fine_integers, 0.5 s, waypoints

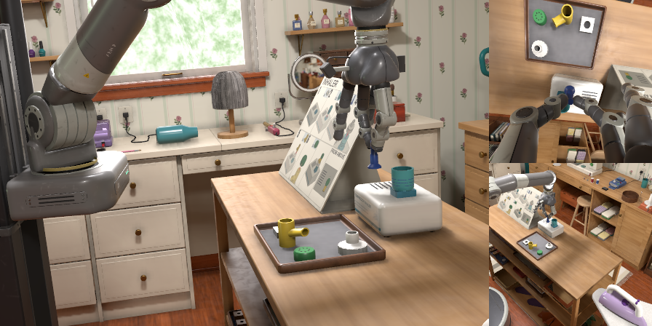R 676 -138 184, -1 2 -100, -21 98 3, 7, tips 0 -16 175, 30 99 175, 0 14 177, -30 100 174. Base. Camera 396 -1305 399, 3 98 -20, 100 -4 -8
67614,-13812,18393,3286,-31180,-390,656,0,-1614,17527,3034,9925,17495,0,1372,17747,-3034,10035,17394,0,0,0

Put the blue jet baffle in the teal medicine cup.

72812,-14605,18709,3292,-31214,-451,0,0,-852,17258,3034,9879,17521,0,184,17269,-3034,9526,17638,14,-1,0
